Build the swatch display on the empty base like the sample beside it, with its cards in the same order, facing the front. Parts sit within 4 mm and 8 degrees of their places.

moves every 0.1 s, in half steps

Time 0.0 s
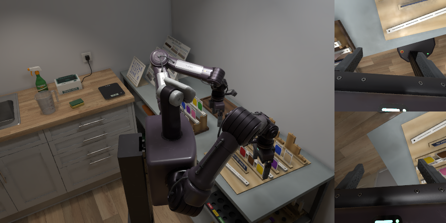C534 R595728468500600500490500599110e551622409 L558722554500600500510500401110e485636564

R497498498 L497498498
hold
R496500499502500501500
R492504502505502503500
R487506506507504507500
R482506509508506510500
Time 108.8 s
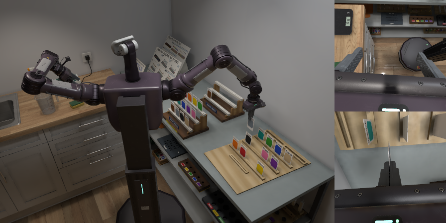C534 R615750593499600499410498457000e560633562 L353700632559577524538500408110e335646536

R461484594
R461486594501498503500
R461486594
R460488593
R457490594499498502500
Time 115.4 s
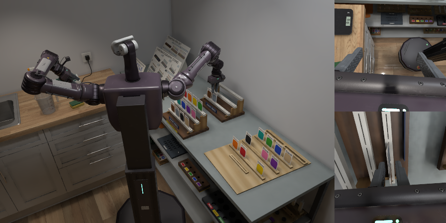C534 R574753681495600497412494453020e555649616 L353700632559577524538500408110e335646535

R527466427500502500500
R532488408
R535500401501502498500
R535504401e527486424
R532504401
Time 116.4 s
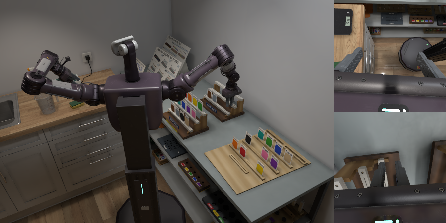C534 R592752628497600499410497456020e565638575 L353700631559577524538500408110e335646536

R533502400498502499500
R532500401499502497500
R532502401
R533502400501502498500
R533500400e481484471
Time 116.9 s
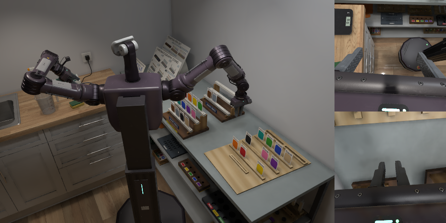C534 R601752601499600500410499457020e560633561 L353700631559577524538500408110e335646536

R532500401500502500500
R532500401499502497500
R533502404499502497500
R527512420501502498500
R518526440
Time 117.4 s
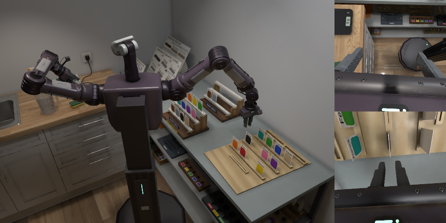C534 R610755576500600500409500459020e557632554 L353700631559577524538500408110e335646536

R510532466
R504534486
R502522497
R498508499
hold
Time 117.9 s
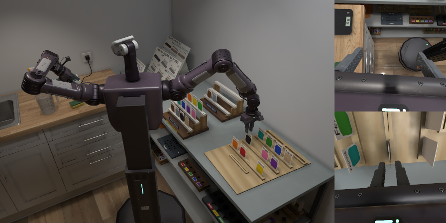C534 R611761574500600500409500459020e560635554 L353700631559577524538500408110e335646536

hold
hold
hold
hold
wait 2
R498514499
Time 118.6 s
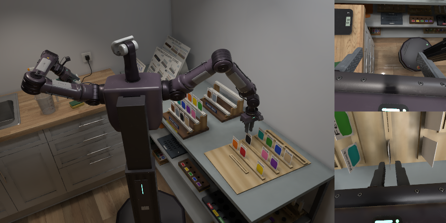C534 R611761574500600500409500459020e560635554 L353700631559577524538500408110e335646536

R500530500
R500538500
R500534500
R498520499
hold
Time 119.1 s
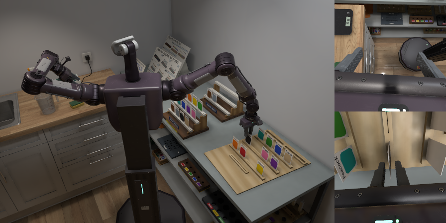C534 R611769574500600500409500459020e564640554 L353700631559577524538500408110e335646536

R498498499
R498498499500500500480
hold
hold
hold
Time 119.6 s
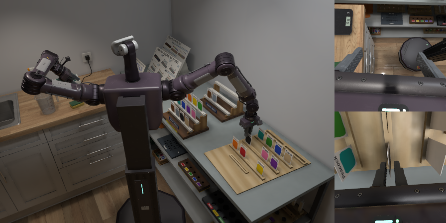C534 R610769574500600500409500459008e564640554 L353700631559577524538500408110e335646536

hold
hold
R499496497
R501478498
R498460503
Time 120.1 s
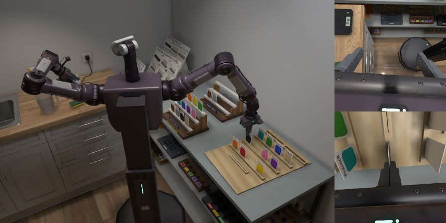C534 R611766574499600500409499459000e563639554 L353700631559577524538500408110e335646536

R492450523
R484450549
R476464573500498500500
R472480589499498502500
R471488594
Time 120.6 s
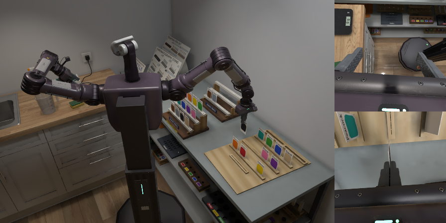C534 R605756592499600499409499458000e560634557 L353700631559577524538500408110e335646536

R471490594499498502500e511504534
R471488594e513508538
R471486594501498503500e516512537
R470486593501498503500e517514540
R470488593499498502500
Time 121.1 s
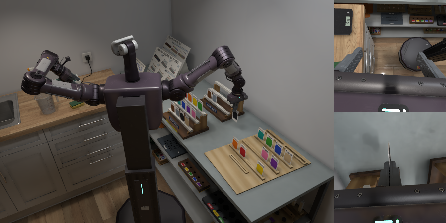C534 R597753619498600498410497456000e564637567 L353700631559577524538500408110e335646536

R470488593
R471486594501498503500
R471486594
R471486594e501516568
R471486594500498500500
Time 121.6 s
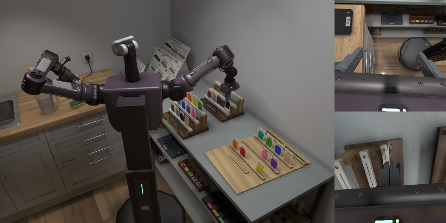C534 R589750646496600498411496455000e567642583 L353700631559577524538500408110e335646536

R470486595499496502500
R471488594
R473494588502498501500
R477508567502498501500
R483524539
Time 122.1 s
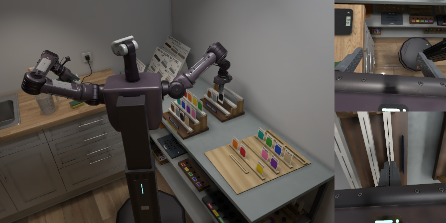C534 R582750669495600496412494453000e562646603 L353700632559577524538500408110e335646536

R493532517
R498530506
R500518500
hold
hold
hold
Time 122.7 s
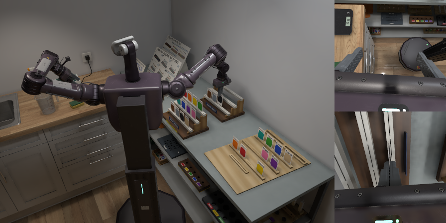C534 R581755670495600497412494453000e562649607 L353700631559577524538500408110e335646535

hold
R499500497
R498502496
R494506494
R496506495
R498506496
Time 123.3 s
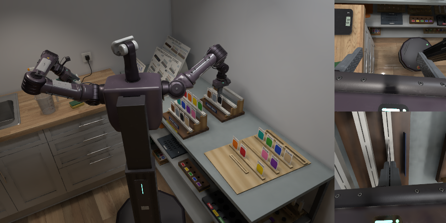C534 R581756670495600497412494453000e562650606 L353700631559577524538500408110e335646536

R499506497
R499508497
R499508497
R499508497
R497508498
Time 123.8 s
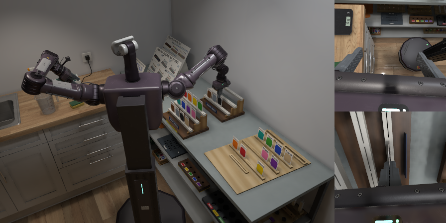C534 R580759670495600497412494453000e563651607 L353700631559577524538500408110e335646536

R497508498
R498508496
R498508496501500503500
hold
R498502496
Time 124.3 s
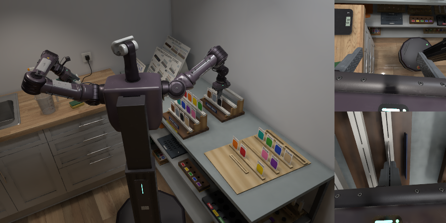C534 R580761670495600497412494453000e563652607 L353700631559577524538500408110e335646536

hold
hold
R499498497500500500500
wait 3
R499498497500500500520
hold
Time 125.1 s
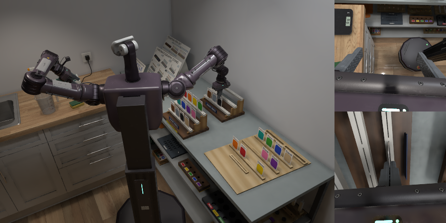C534 R580761670495600497412495453000e563652607 L353700631559577524538500408110e335646535

hold
hold
hold
hold
R501492498
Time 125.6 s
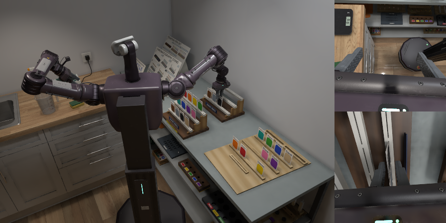C534 R580761670495600497412494453020e563652607 L353700631559577524538500408110e335646535

R501472498499500502500
R506458487
R520456463500500500500
R533464436
R545482415501502498500
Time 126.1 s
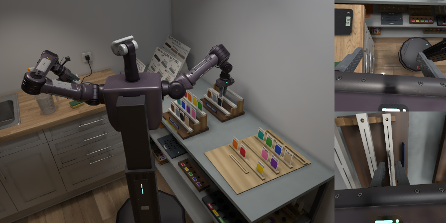C534 R586751660495600497412494453020e565647599 L353700632559577524538500408110e335646535

R550496406
R551502405e514492435
R549502405e504484440
R549500405499502497500
R549498405
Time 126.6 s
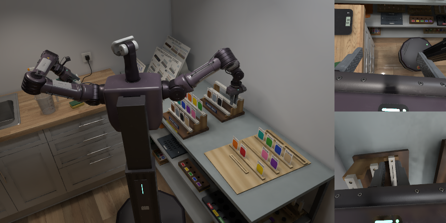C534 R600752634496600498411496454020e568644579 L353700632559577524538500408110e335646536

R550500403
R550500403500502500500
R551500405501502498500
R549500405
R549500405
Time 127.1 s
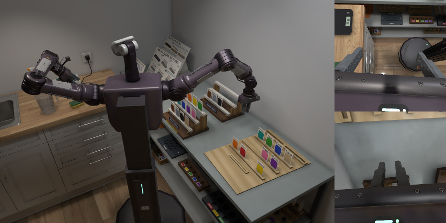C534 R614752608496600499411496455020e566641567 L353700631559577524538500408110e335646536

R549500405499502497500e492492480
R549500405e494494484
R550498406501502498500
R550498406
R549500405
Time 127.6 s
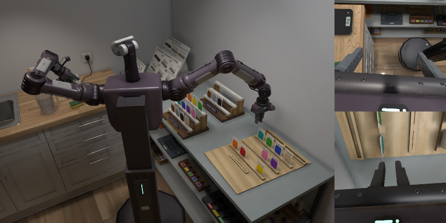C534 R628752582497600499410497457020e566640561 L353700631559577524538500408110e335646536

R549502405501502498500
R549500405
R549500405
R550500406499502497500
R548500407
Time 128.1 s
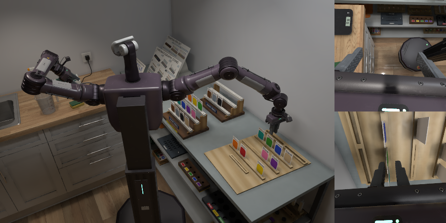C534 R643753556499600500409499458020e569647557 L353700631559577524538500408110e335646536

R549500405
R549500405501502498500
R546506413
R535516432
R522528457
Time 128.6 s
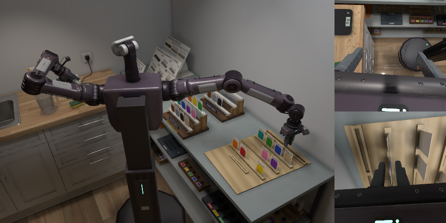C534 R654756534499600501409499459020e575663553 L353700631559577524538500408110e335646536

R510532478
R503528492
hold
R498502499
hold
hold
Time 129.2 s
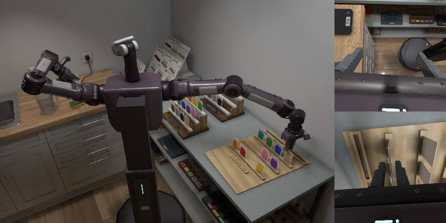C534 R655761532499600500409499459020e576670552 L353700631559577524538500408110e335646536

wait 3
R496496499
hold
R497498498
hold
hold
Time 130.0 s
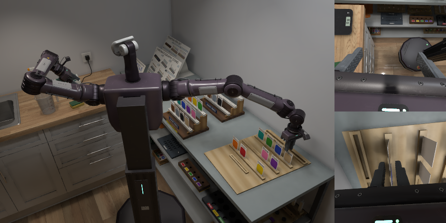C534 R655761532499600500409499459020e576669552 L353700631559577524538500408110e335646536

R498510499
R498526499499500497500
R499534502
R500532500
R500520500
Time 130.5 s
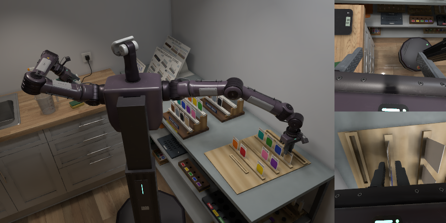C534 R655768532500600500409500459020e577674552 L353700631559577524538500408110e335646536

hold
hold
R496498499500500500480
hold
R498498499
